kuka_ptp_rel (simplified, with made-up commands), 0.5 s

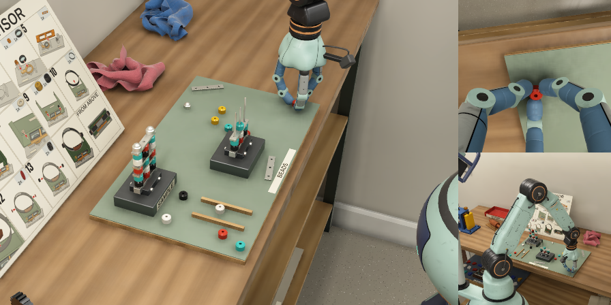R joints 28 27 118 7 29 -86, 363 -199 28, -1 0 -100, 60 80 0, 12, tips 0 -11 147, 12 7 147, -14 8 148. Torso joints 289. Base. Camera 112 955 815, 25 -74 -62, -94 -35 4

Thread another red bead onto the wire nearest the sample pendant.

PTP_REL {A1 0.01, A2 -0.17, A3 0.02, A4 -0.02, A5 0.14, A6 0.02}
GRIP(0.0)
SET_thumb({thumb_x 0.0, thumb_y 5.7, thumb_z -4.1})
SET_index({index_x -8.9, index_y -4.1, index_z -5.7})
SET_middle({middle_x 8.9, middle_y -4.8, middle_z -6.7})
